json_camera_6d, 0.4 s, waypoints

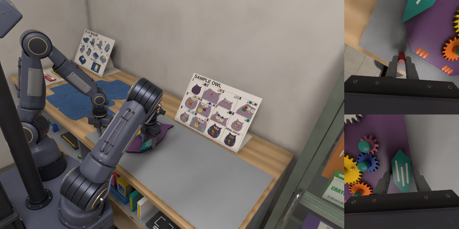R -115 139 1161, -7 84 54, 80 38 -47, 52. L -347 105 1169, -6 83 55, 98 17 -14, 17. Base. Camera 799, 7 -83 -55
{"right": {"position": [-0.115, 0.139, 1.161], "rotation": [0.600, -0.398, 0.694, 0.797, 0.376, -0.473], "gripper": 0.052}, "left": {"position": [-0.347, 0.105, 1.169], "rotation": [0.206, -0.526, 0.825, 0.976, 0.166, -0.138], "gripper": 0.017}, "base": [0.000, 0.000, 0.000]}

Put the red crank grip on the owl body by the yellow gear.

{"right": {"position": [-0.114, 0.134, 1.156], "rotation": [0.594, -0.408, 0.693, 0.801, 0.378, -0.464], "gripper": 0.051}, "left": {"position": [-0.346, 0.099, 1.165], "rotation": [0.206, -0.526, 0.825, 0.976, 0.170, -0.135], "gripper": 0.000}, "base": [0.000, 0.000, 0.001]}
